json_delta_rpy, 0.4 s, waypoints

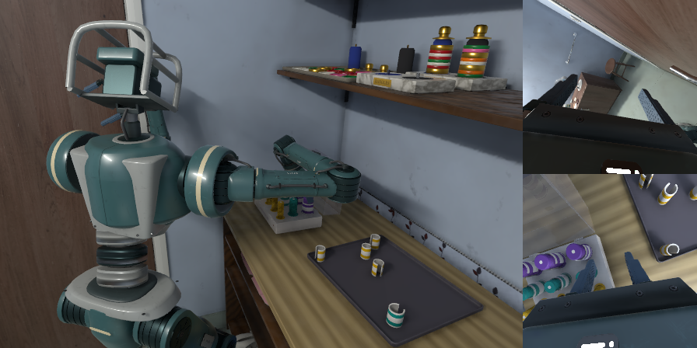R 432 -380 160, 23 -36 -90, -85 -53 -1, 52. L 243 329 451, -49 75 -44, 45 -22 -87, 110. Base. Camera -659 -573 667, 88 30 -36, 32 -95 1

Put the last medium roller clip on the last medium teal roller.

{"right": {"position": {"x": -110.1, "y": -100.2, "z": 0.5}, "rotation": {"roll": -0.1, "pitch": 0.4, "yaw": -8.5}}, "left": {"position": {"x": -0.2, "y": 0.3, "z": 0.4}}}
